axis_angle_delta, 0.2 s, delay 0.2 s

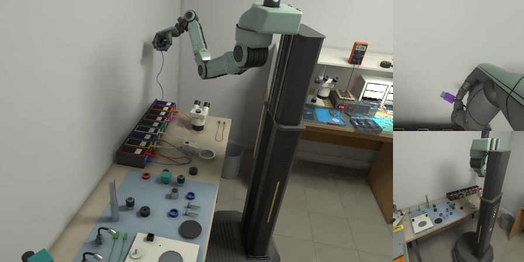R 471 -532 1245, 29 48 -83, 86 -51 0, 0, tips 22 45 129, 25 63 131, 8 53 80, -13 51 71. Base. Camera 406 1177 1745, -9 -85 -52, -100 7 6

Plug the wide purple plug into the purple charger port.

position: -4.8 4.5 -7.8; rotation: -0.30 0.33 -0.90 8.6; thumb: 0.1 0.7 -0.3; index: 0.2 -0.7 -0.4; middle: 0.0 0.1 -0.3; ring: 0.0 0.1 -0.3
base: 0.0 0.0 0.0
